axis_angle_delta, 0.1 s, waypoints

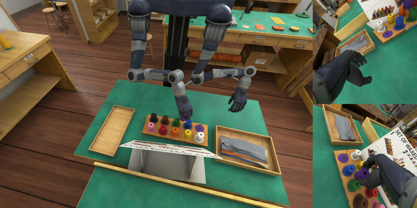R 405 133 143, 0 0 -100, 76 65 0, 31, tips 15 23 124, 24 69 126, 6 69 125, -10 43 56, -22 42 51. L 235 427 95, 0 -12 -99, -100 0 0, 47, tips 15 -16 124, 21 -78 125, 4 -78 125, -13 -78 122, -28 -80 109. Base. Camera 924 78 836, -62 -14 -77, -22 98 0

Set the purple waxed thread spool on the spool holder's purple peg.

right position: -0.4 4.1 -0.1; rotation: 0.05 -0.02 -1.00 3.2; gripper: 1.7; thumb: 0.1 1.0 -0.2; index: -0.1 -0.6 -0.1; middle: 0.1 -0.5 -0.2; ring: 0.0 -0.1 0.1; little: 0.1 -0.1 0.0
left position: 0.0 -0.1 0.0; rotation: 0.03 -0.99 -0.13 0.5; gripper: 4.6; thumb: 0.0 0.0 0.0; index: 0.0 0.0 0.0; ring: 0.0 0.0 0.0; little: 0.0 0.0 0.0
base: 0.0 0.0 0.0
